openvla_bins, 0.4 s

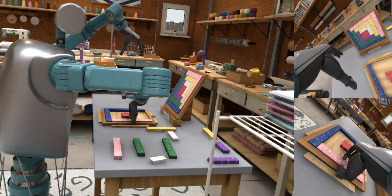R -72 111 1255, -14 97 22, -21 -24 95, 12, tips 17 28 107, 17 64 108, 6 44 63. L -79 -231 1397, -8 97 23, -87 4 -48, 96, tips 15 12 123, 21 -106 124, 4 -106 125. Base. Camera 411, 8 -97 -23

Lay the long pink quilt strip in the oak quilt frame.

128 129 127 128 128 128 0 128 127 129 127 130 130 128 128 128 128 128 128 128 128 128 255 128 128 128 128 128 128 128 128 128 128 128 128
